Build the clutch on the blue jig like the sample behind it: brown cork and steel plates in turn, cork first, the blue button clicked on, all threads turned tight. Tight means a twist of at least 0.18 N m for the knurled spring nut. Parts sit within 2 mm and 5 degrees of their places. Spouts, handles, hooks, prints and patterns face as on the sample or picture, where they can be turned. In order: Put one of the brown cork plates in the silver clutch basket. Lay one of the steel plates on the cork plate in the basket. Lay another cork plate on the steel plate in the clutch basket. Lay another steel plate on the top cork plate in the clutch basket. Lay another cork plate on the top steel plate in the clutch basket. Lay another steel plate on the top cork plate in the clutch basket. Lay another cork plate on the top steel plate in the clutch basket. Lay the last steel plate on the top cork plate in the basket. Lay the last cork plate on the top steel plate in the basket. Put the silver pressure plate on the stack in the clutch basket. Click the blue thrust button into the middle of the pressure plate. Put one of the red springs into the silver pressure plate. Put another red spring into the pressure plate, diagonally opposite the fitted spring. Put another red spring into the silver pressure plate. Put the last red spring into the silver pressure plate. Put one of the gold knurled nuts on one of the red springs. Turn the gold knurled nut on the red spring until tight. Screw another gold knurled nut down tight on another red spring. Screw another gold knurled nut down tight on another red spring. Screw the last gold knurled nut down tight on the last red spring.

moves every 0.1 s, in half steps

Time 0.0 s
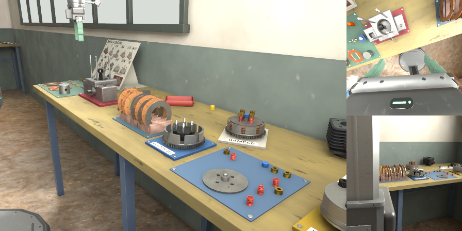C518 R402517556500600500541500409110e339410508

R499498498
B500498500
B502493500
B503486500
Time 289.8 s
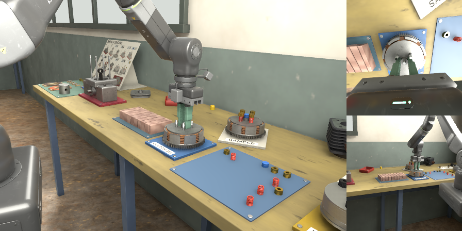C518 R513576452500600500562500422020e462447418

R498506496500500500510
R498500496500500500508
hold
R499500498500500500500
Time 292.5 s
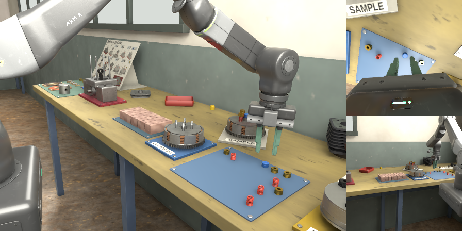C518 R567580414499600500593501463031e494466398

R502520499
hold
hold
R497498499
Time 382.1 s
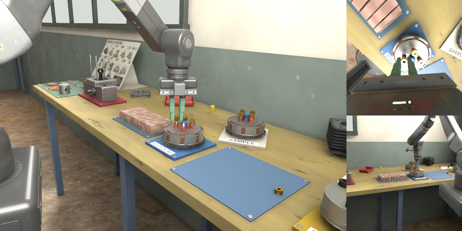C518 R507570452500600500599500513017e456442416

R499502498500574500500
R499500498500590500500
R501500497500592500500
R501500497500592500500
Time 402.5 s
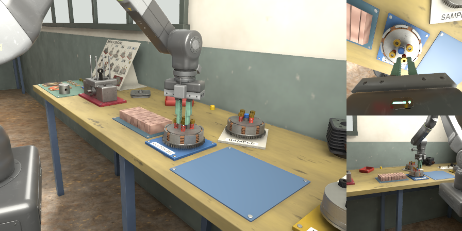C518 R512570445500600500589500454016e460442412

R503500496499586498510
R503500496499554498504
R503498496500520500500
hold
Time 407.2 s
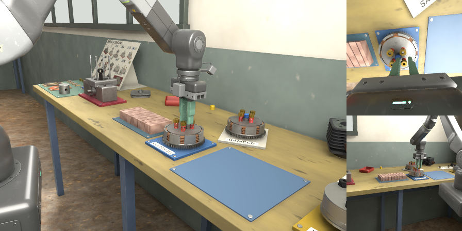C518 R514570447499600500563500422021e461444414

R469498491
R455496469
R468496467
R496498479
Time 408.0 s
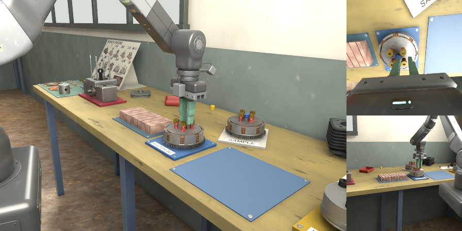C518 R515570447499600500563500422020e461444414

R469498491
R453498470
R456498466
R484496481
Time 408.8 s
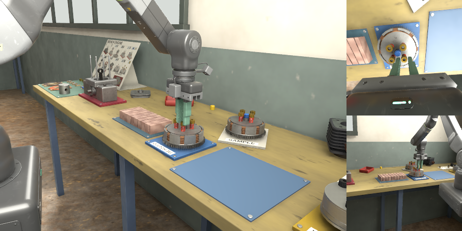C518 R512570445500600500562500422020e459442413

R500498500
R499498498500500500480
hold
hold
hold
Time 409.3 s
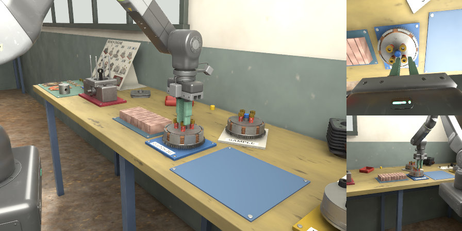C518 R512570445500600500562500422020e460442413

hold
hold
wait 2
R499498498502540499500
R499498498501580497500
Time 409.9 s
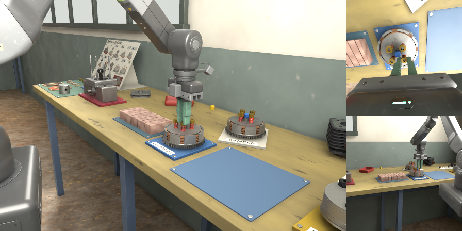C518 R512570445500600500560500420016e460442412

R499498498500598500500
R499498498500600500500
R499498498500600500500
R499498498500598500500
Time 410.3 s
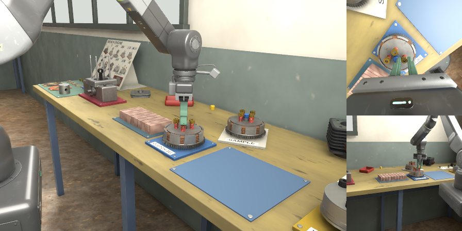C518 R512570445500600500485500401017e459442413

R499498498500598500500
R499498498500598500500
R499498498500598500500
R499500498500594500500
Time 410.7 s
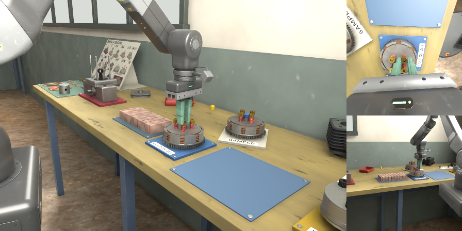C518 R512570445500600499424500435017e460442413

R498500496500560500500
hold
hold
R499500498500502500500
hold
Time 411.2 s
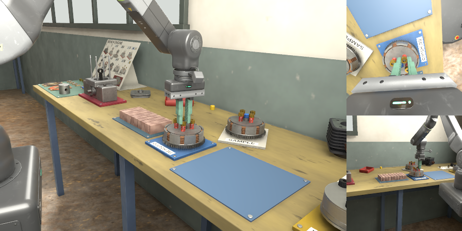C518 R512570445500600500410500457016e460442413

R499498498500508500500
R499498498500544500500
R499498498500578500500
R499500498500560500500
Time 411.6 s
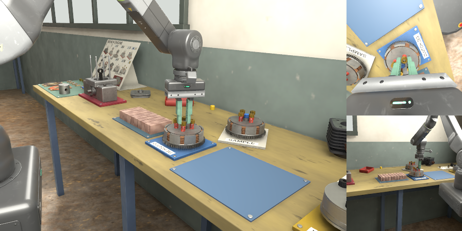C518 R512570445500600500401500485017e460442413

R499500498500524500500
hold
hold
R499498498500502500510
R499498498500502500507
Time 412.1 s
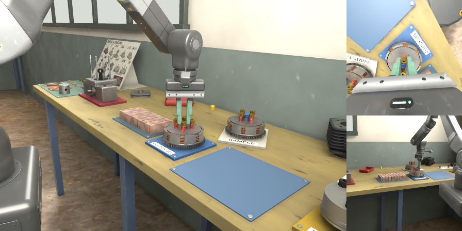C518 R512570445500600500400500495016e460442413

hold
hold
R499496498500500500533
R499478498
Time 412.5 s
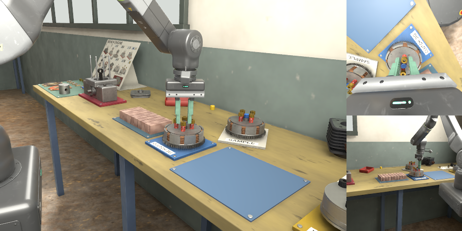C518 R512570445500600500400500495023e460442413

R499454498
R497424499
R496406497
R498416496
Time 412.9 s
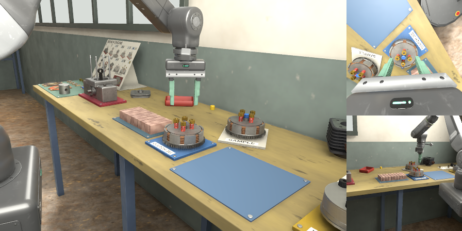C518 R512553445500600500400500495059e454435407

R499442498
R500470500
hold
hold
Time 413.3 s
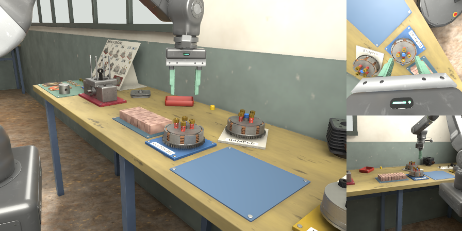C518 R512548445500600500400500495059e451433404

hold
hold
hold
hold
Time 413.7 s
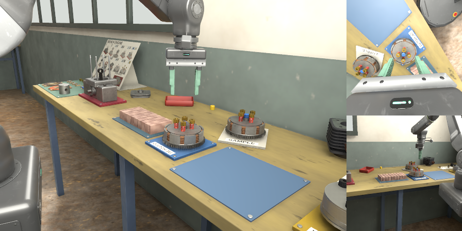C518 R512548445500600500400500495059e451433404

hold
hold
hold
hold
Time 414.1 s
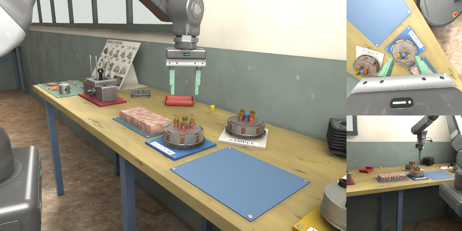C518 R512548445500600500400500495059e451433404

done
